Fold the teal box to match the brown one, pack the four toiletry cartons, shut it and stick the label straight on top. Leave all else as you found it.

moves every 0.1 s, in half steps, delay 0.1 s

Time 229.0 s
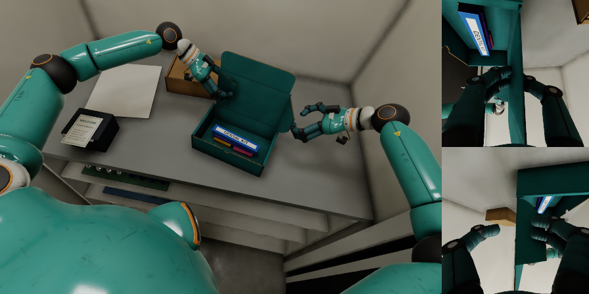C556 R564629365437563546446508416046t500468629i512531630m488531631e597593262 L516626391576562481530491595005t500508644i512488647m488485644e406598366

R453500518
R461500515
R470498511
R481498505 Lt500487494i500518492m500509497
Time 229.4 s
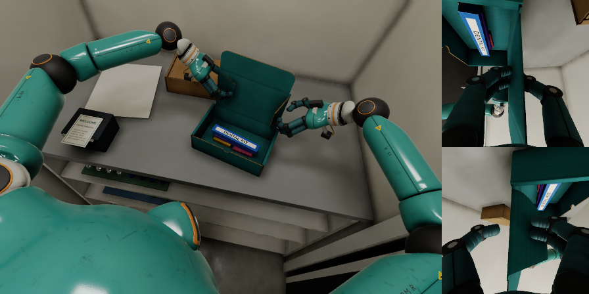C556 R554629368437563546446508416045t500468629i512531630m488530630e595593266 L516626391576562481530491595005t500509645i512488647m488485644e406598366

R491500504 Lt500485493i500519491m500511496
Rm500501501
Lt500484493i500519491
hold
R497500499t500506500i500496500m500497501
R498502494502502499500t500507500i500495500m500496501 Lt500485493
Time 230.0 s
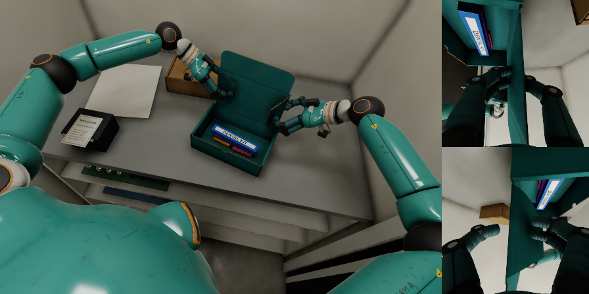C556 R553629369437563546446508416045t500468629i512531630m488530630e595593267 L516626391576562481530491595004t500509645i512488647m488486644e406598366

R495502493506504498500m500495500
R488502502504504499500i500495500m500495500 Lt500487494i500518492m500509496
R480500514t500502500i500495500m500495500 Li500517492
R477500519t500502500i500495500m500496501
